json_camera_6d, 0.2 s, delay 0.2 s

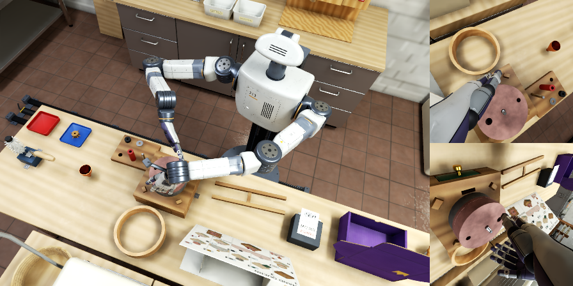R -225 45 1172, -58 82 0, 78 55 29, 29, tips 55 104 74, 27 143 96, 4 153 102, -18 145 98, -40 123 85. L -200 103 1146, -11 -39 92, 44 -84 -30, 23, tips 56 -104 74, 26 -144 97, 4 -140 115, -15 -133 109, -40 -122 85. Base. Camera 2134, 4 -52 -85
{"right": {"position": [-0.225, 0.045, 1.172], "rotation": [-0.236, -0.168, 0.957, 0.782, 0.552, 0.290], "gripper": 0.029, "thumb": [0.055, 0.104, 0.074], "index": [0.027, 0.143, 0.096], "middle": [0.004, 0.153, 0.102], "ring": [-0.018, 0.145, 0.098], "little": [-0.040, 0.123, 0.085]}, "left": {"position": [-0.200, 0.103, 1.146], "rotation": [-0.890, -0.374, -0.262, 0.444, -0.843, -0.305], "gripper": 0.023, "thumb": [0.056, -0.104, 0.074], "index": [0.026, -0.144, 0.097], "middle": [0.004, -0.140, 0.115], "ring": [-0.015, -0.133, 0.109], "little": [-0.040, -0.122, 0.085]}, "base": [0.000, 0.000, 0.000]}

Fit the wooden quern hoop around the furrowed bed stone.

{"right": {"position": [-0.234, 0.064, 1.173], "rotation": [0.204, -0.102, 0.974, 0.778, 0.620, -0.098], "gripper": 0.030, "thumb": [0.055, 0.104, 0.075], "index": [0.027, 0.143, 0.096], "middle": [0.004, 0.154, 0.102], "ring": [-0.018, 0.145, 0.098], "little": [-0.040, 0.123, 0.085]}, "left": {"position": [-0.204, 0.123, 1.129], "rotation": [-0.876, -0.308, -0.371, 0.406, -0.885, -0.225], "gripper": 0.028, "thumb": [0.056, -0.103, 0.075], "index": [0.026, -0.144, 0.097], "middle": [0.004, -0.152, 0.102], "ring": [-0.017, -0.145, 0.098], "little": [-0.040, -0.122, 0.085]}, "base": [0.000, 0.000, 0.000]}
